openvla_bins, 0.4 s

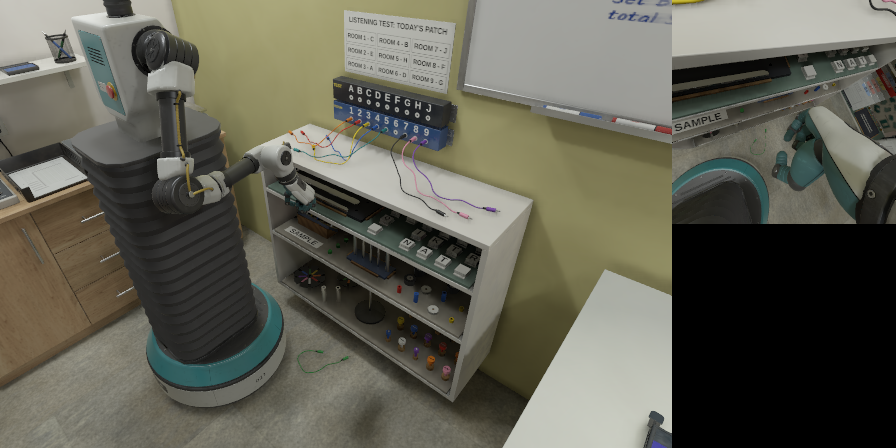R -128 -51 1383, -29 66 70, 95 25 17, 8, tips 18 31 106, 18 64 108, 7 43 74, -10 40 66, -21 40 59. Base. Camera 1549, -3 -81 -58

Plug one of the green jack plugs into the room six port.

132 165 143 134 192 201 22 128 128 128 128 128 128 128 128 128 128 128 128 128 128 128 128 128 128
